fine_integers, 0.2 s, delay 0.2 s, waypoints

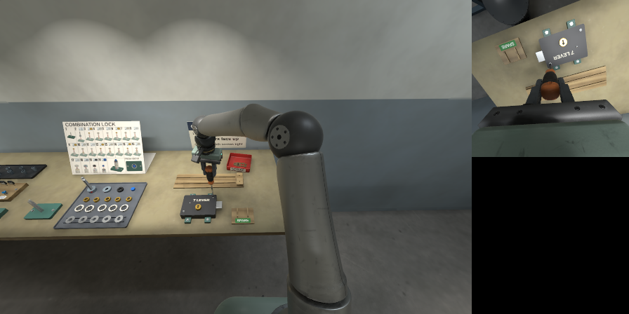R 544 269 206, -3 0 -100, 18 98 -1, 31. Camera 18 151 750, 76 1 -65, 1 -100 0
54436,26877,20639,-2804,-31029,75,3106

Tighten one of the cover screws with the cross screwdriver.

54379,26878,21240,-2840,-31074,16,2242
